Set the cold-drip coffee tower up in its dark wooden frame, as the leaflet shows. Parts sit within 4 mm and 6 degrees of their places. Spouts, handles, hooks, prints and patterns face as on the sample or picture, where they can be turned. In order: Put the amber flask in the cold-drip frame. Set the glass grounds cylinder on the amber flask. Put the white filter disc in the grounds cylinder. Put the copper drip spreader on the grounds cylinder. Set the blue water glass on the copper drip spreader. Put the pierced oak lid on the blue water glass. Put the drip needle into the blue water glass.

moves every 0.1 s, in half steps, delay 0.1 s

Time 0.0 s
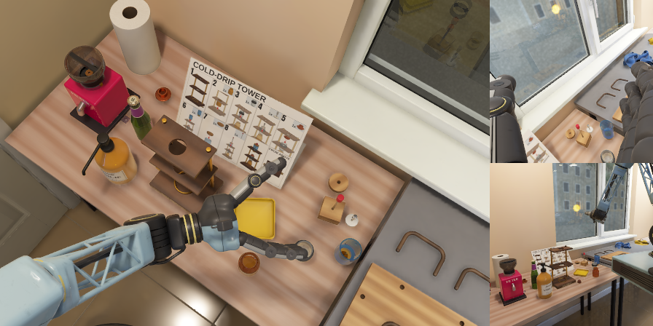C568 R524732319597506525521536409152t500408676i530590678m500590678r470590678e416636245

hold
R500494500
R500480500e499482499
R500462500e499464499
R500454500e500454500
R500460500e503458503
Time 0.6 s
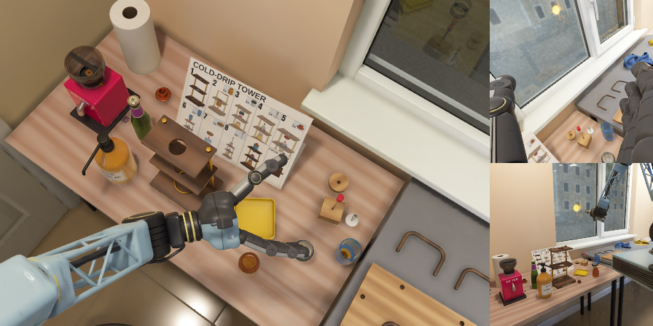C568 R524726319597506525521536409152t500408676i530590678m500590678r470590678e415630245

R500472500e504468504
hold
hold
hold
hold
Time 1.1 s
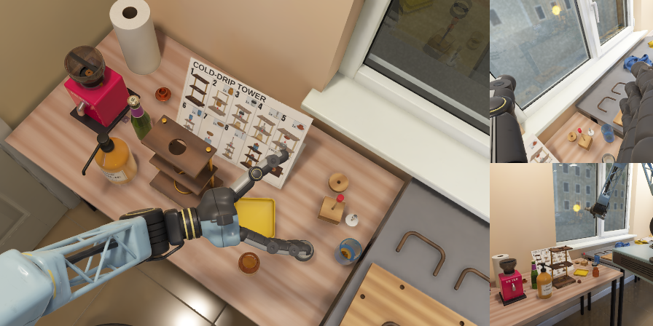C568 R524722319597506525521536409152t500408676i530590678m500590678r470590678e416626245

hold
Ri500502499r500502499
Ri500509496r500509496
Ri500517491r500517491
Ri500523488r500523488
Ri500520488r500520488
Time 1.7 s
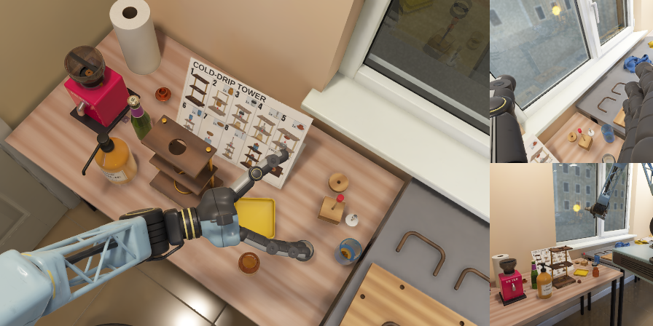C568 R524722319597506525521536409152t500408676i530601673m500590678r470601673e416626245

Ri500516489r500516489
Ri500507495r500507495
Ri500505495r500505495
Ri500506495r500506495
B503500500
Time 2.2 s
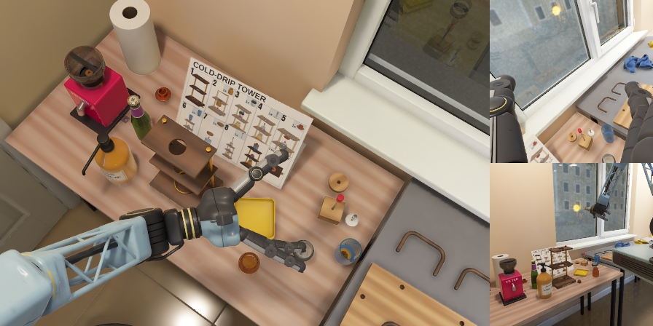C568 R524722319597506525521536409152t500407676i530620661m500590678r470620661e416626245

B513500500
B528500500
B543500500
B553500500
B555500500
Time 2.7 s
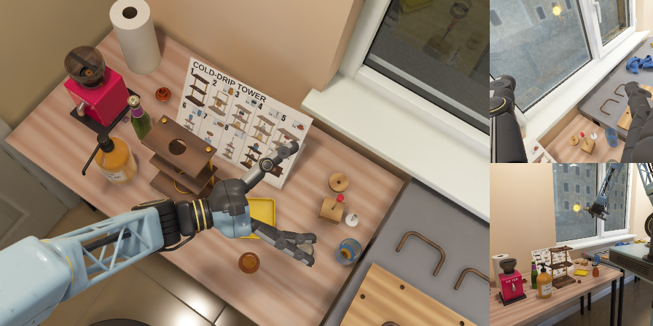C568 R533722327597506525521536409152t500407676i530625657m500590678r470625657e428626255

B550500501
B539500501
B525500500
hold
hold
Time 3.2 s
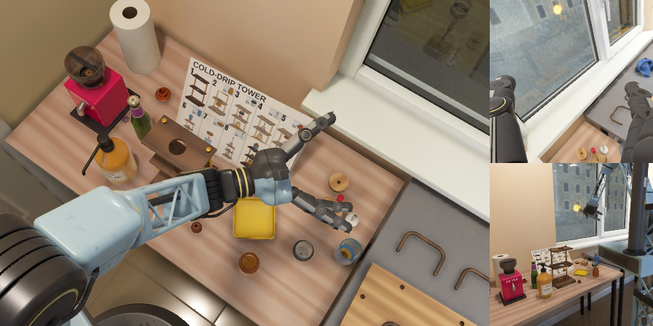C568 R549722340597506525521536409152t500407676i530625657m500590678r470625657e441626267

hold
hold
hold
R490514496499502501500t500503500m500497500
R477528491497506506500t500506500m500494500
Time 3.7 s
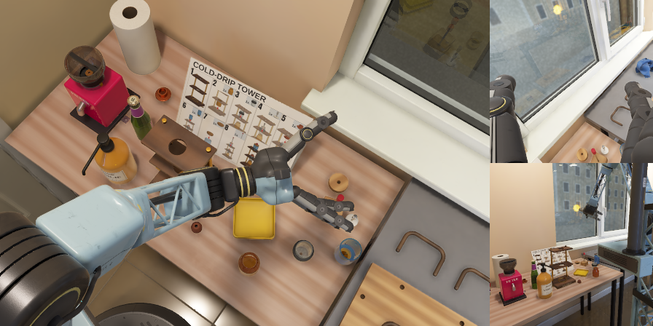C568 R549722340597506525521536409152t500407676i530625657m500590678r470625657e441626267

R466548491494510508500t500509500m500491500
R462562490493512510500t500510500m500490500
R455576486491514511500t500510499m500490499
R451586484490514513500t500509499m500489499
R448594484490514513500t500507500m500489500
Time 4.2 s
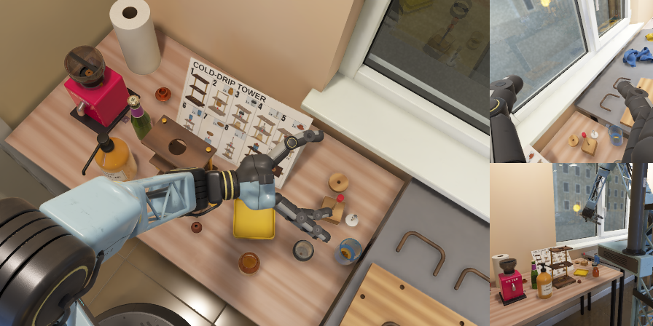C568 R539737337598515515510533406131t500421676i530625657m500575678r470625657e443629275

R451598484489512511500t500506500m500489500
R455598483490510510500t500506500m500489500
R458598483490508510500t500507500m500489500
R458600483490508510500t500508500m500495500
R461600483489506508500t500509499m500495500
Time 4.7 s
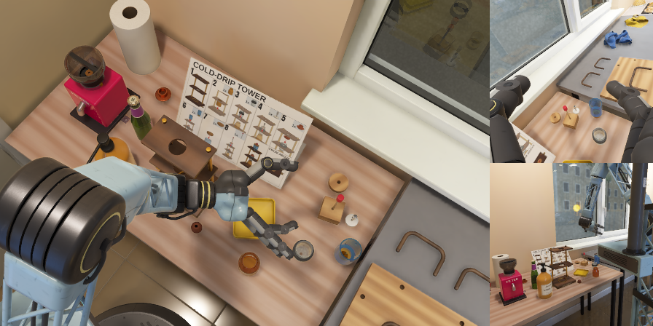C568 R527763332597525505499524403105t500430676i530625657m500559678r470625657e450639291

R461602483490504507500t500509500
R462602481490502507500t500506500m500499500
R462602481491500506500t500505501i500498501m500487500r500498501
R462602481491500506500t500498500i500500499m500499500r500500499
R463602480491498506500t500501500i500501499r500501499
